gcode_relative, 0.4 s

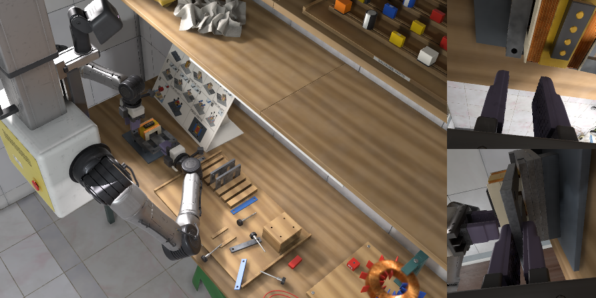R 433 47 65, 6 99 -11, -1 -11 -99, 8. L 384 182 119, -11 0 -99, -6 -100 1, 27. Base. Camera -344 -1048 1544, 47 47 -74, 73 -68 3

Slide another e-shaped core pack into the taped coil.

T1 G91 G1 X0.0 Y0.0 Z0.0 A0.0 B0.0 C0.0 S0.0
T2 G91 G1 X12.4 Y-26.5 Z22.0 A0.7 B11.5 C0.1 S74.2
